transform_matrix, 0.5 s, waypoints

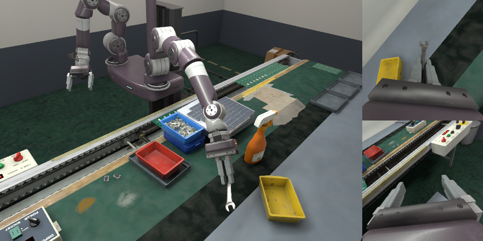R 350 -71 883, 52 69 -50, 77 -63 -7, 94. L 277 799 888, 37 64 -67, 50 -75 -44, 12. Camera 759 1053 1474, -58 -57 -58, -72 69 4
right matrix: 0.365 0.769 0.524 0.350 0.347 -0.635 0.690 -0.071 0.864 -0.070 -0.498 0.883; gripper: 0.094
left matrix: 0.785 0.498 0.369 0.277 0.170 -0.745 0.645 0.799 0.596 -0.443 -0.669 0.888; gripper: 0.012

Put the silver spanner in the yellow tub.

right matrix: 0.365 0.769 0.525 0.350 0.346 -0.635 0.691 -0.071 0.864 -0.070 -0.498 0.883
left matrix: 0.808 0.588 -0.030 0.132 0.382 -0.485 0.787 0.905 0.448 -0.647 -0.617 0.877; gripper: 0.000
